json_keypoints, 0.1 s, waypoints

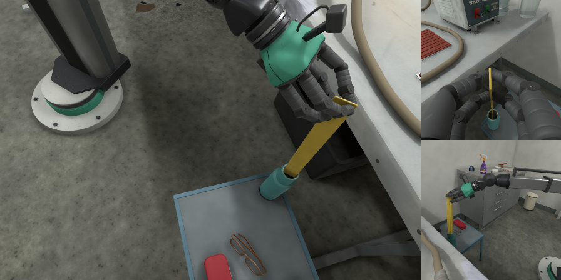R 82 1090 896, 3 88 -48, 100 -3 -1, 0, tips 18 -6 145, 18 5 146, -18 6 146, -18 -6 146. Camera 368 1009 1200, -40 -17 -90, -50 86 6
{"arm": {"points": [78.8, 984.6, 953.5, 71.9, 1090.2, 896.1, 91.9, 1089.5, 895.9], "thumb": [18.4, -6.3, 145.4], "index": [18.4, 5.5, 146.0], "middle": [-18.4, 6.1, 146.0], "ring": [-18.4, -5.7, 145.9]}}

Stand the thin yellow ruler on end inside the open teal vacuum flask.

{"arm": {"points": [78.7, 989.7, 951.9, 72.0, 1094.5, 892.9, 92.0, 1093.8, 892.9], "thumb": [18.4, 24.3, 124.1], "index": [18.4, -38.5, 108.0], "middle": [-18.4, -38.2, 109.4], "ring": [-18.4, 38.4, 109.5]}}
